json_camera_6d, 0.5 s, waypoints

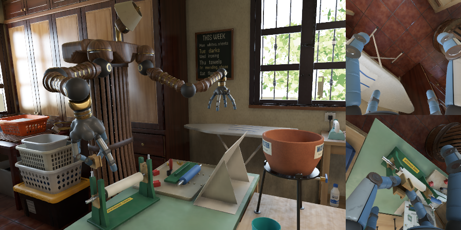R -304 170 970, 9 91 39, 61 -36 70, 23, tips 0 -21 177, 116 0 177, 0 21 176, -115 0 177. L 408 -65 2093, 4 99 16, -47 16 -87, 195, tips 0 110 179, 110 0 179, 0 -110 179, -110 0 179. Base. Camera 596, -4 -99 -17
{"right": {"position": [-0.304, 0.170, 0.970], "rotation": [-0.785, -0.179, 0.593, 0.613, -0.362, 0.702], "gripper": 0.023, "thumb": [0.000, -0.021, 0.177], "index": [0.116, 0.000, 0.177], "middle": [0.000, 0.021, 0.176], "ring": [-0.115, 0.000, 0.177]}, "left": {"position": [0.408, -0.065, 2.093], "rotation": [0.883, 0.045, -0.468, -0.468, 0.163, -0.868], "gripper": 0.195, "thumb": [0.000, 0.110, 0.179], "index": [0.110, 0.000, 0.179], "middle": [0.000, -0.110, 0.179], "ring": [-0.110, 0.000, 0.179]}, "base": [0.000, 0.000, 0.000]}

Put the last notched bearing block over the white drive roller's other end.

{"right": {"position": [-0.300, 0.204, 0.967], "rotation": [-0.795, -0.175, 0.580, 0.601, -0.352, 0.717], "gripper": 0.008, "thumb": [0.000, -0.009, 0.171], "index": [0.116, 0.000, 0.177], "middle": [0.000, 0.006, 0.168], "ring": [-0.115, 0.000, 0.177]}, "left": {"position": [0.407, -0.065, 2.092], "rotation": [0.883, 0.044, -0.468, -0.469, 0.162, -0.868], "gripper": 0.195, "thumb": [0.000, 0.110, 0.179], "index": [0.110, 0.000, 0.179], "middle": [0.000, -0.110, 0.179], "ring": [-0.110, 0.000, 0.179]}, "base": [0.000, 0.000, 0.000]}
